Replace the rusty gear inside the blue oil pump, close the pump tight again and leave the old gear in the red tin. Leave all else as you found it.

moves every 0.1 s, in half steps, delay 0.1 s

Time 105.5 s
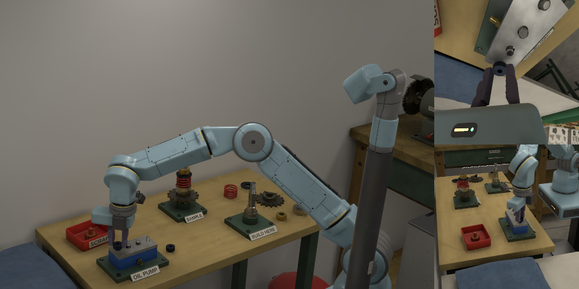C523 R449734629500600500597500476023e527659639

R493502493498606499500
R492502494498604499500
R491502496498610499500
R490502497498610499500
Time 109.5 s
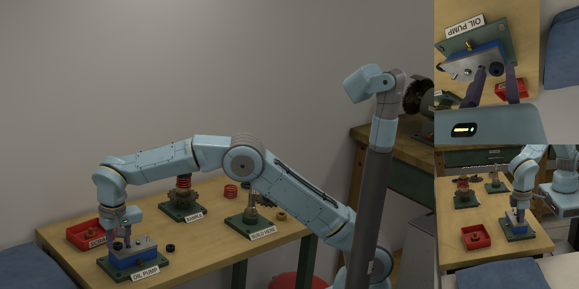C523 R443734627500600500423500436037e522661621

R515502493502388501500
R517500497502388501500
R516500499502388501500
R518498503502388501500
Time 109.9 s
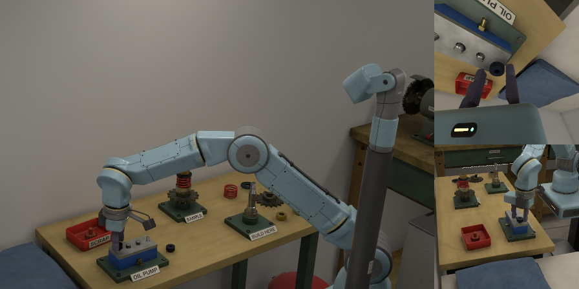C523 R446734626500600500497500400037e524658626

R514500508503390500500
R512502511502392501500
R512502511500390500500
R509500514500392500500
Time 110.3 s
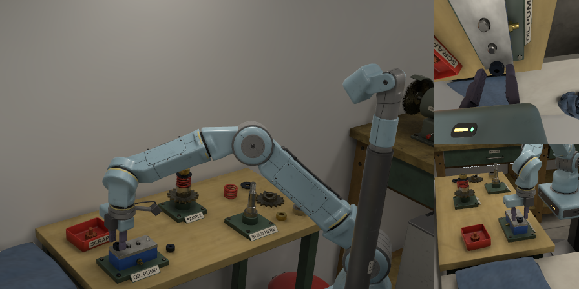C523 R449734627500600500572500431037e527657633

R505500514502396501500
R501500516502396501500
R499500514502400501500
R497500515500400500500
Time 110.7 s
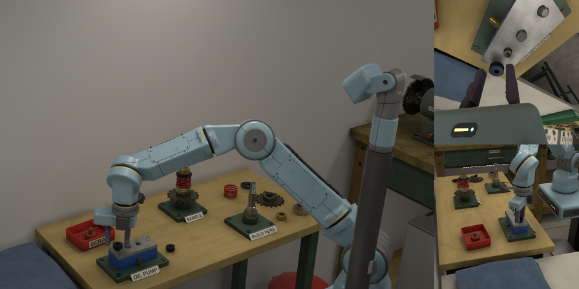C523 R450734630500600500600500503037e528658639

R492500511501402498500e493524530
R488502506503400500500e489538546
R488500503502412501463e490542552
R492498504500450500500e492528531
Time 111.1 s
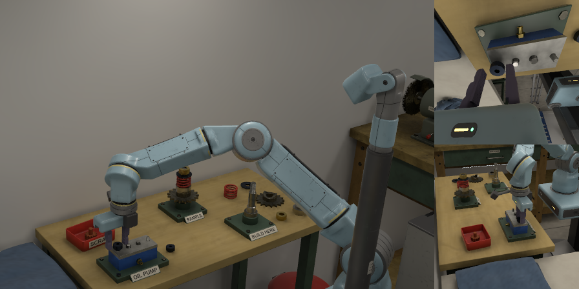C523 R449735632500600500571500570037e527663647

R496500499500486500500
hold
hold
R504502498498542499500e504480471
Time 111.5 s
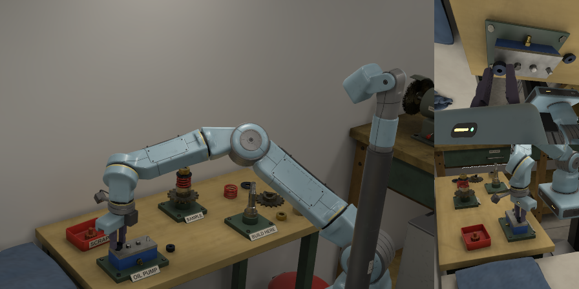C523 R447734632500600500553500585024e526666651

R506502495498584499500
R506502492500598500500e505476466
R504502491498600499500
R503502490498600499500
